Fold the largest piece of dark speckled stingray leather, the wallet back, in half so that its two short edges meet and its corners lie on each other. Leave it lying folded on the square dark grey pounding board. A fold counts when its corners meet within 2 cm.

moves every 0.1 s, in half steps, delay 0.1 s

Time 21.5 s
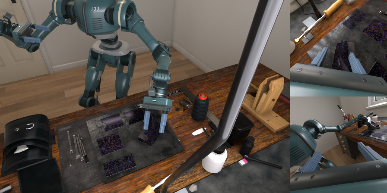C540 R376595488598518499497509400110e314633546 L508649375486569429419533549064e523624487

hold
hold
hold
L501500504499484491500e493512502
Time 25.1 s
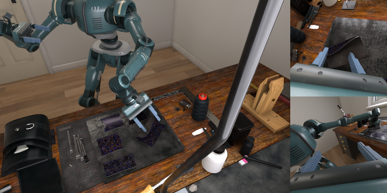C540 R376595488598518499497509400110e314633546 L507649383556579476421541454060e500604467

L498494479506576473500
L494494479507570471500
L490494484510560469500
L489496488510548469500
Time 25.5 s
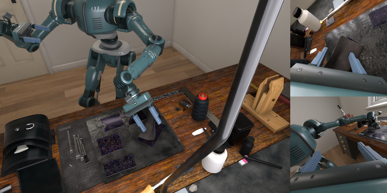C540 R376595488598518499497509400110e314633546 L507647378550569447422562506064e513605473

L490496491506534473500
L494498494503522478500
L497498497500512487500
hold
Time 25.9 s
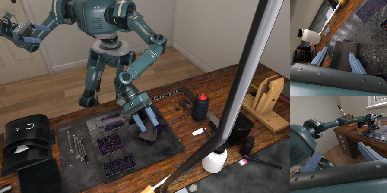C540 R376595488598518499497509400110e314633546 L505646377549562439437574525064e516604475

hold
hold
L493508502499502502466
L488512505500508506500
L484516505500514519500
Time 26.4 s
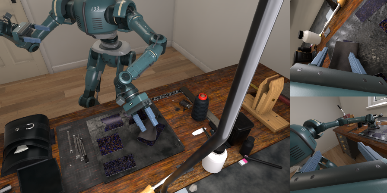C540 R376595488598518499497509400110e314633546 L505646377549562438438574525063e516605475

L486516504501520532500
L489516501504526547500
L496514501506528561496
L501512498508526568500
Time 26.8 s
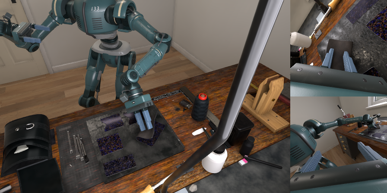C540 R376595488598518499497509400110e314633546 L501650378526570434428559535030e523604480

L503510497509520570500
L504508495511514564500
L501508496514510557500
L499506497512506542500
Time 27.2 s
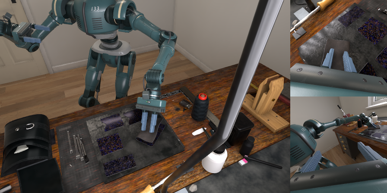C540 R376595488598518499497509400110e314633546 L502652377481576438415518549028e529605484

L498506499511502526500
hold
hold
hold
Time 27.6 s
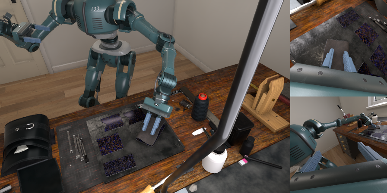C540 R376595488598518499497509400110e314633546 L503653377464574443414497551028e526607483

hold
L497512501496500492500
L496520501493500487500
L496520501493500487500
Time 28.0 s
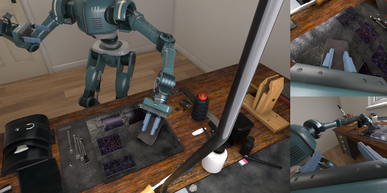C540 R376595488598518499497509400110e314633546 L502654377466574442414501551028e527607483

L497512501493500489500
L497502501493500487500
L497492501493500481500
L497486503489496467500
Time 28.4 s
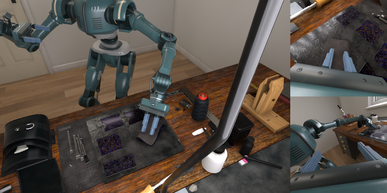C540 R376595488598518499497509400110e314633546 L502654377472574438414511551028e529607485

L494484505483490453500
L494488505485482449500
L497490501488478452500
L500494500493484470500
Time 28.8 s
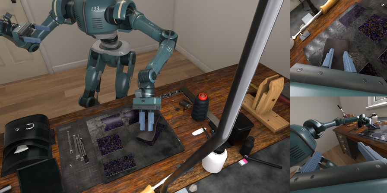C540 R376595488598518499497509400110e314633546 L501651378501572430419542541028e530604486

L501496498495494488500
hold
hold
L497506501504476499490
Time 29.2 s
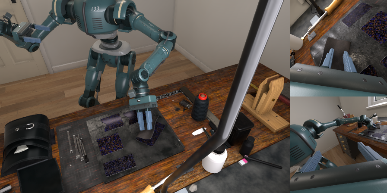C540 R376595488598518499497509400110e314633546 L501650378511569428421550536028e528604484

L496510505509450499490
L498508506510428503490
L506506506509416511492
L508504509507408519500
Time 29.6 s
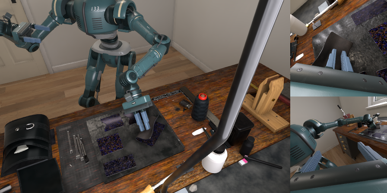C540 R376595488598518499497509400110e314633546 L500651379531572438414549514016e521606478

L507504511505408525503
L507504513501410530500
L505506512497412535500
L502508513490420539500
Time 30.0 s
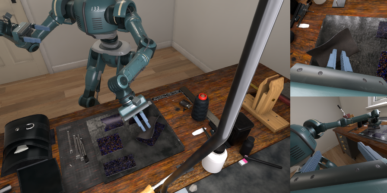C540 R376595488598518499497509400110e314633546 L502652381549582471418531451013e502606469

L501508511484430539500
L501508509480446531500
L501506504483462522500
L501504503488480511500
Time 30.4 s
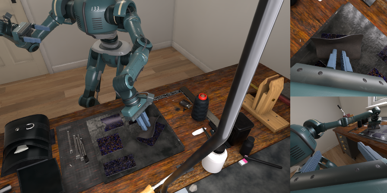C540 R376595488598518499497509400110e314633546 L502653383538590481442508419013e497605467

hold
hold
L500504500500502500500
hold
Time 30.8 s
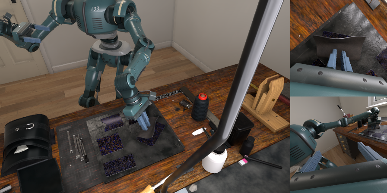C540 R376595488598518499497509400110e314633546 L502653383536591480449501414013e499606468

L502502501
hold
L503502499500500500530
L501498498500496500500
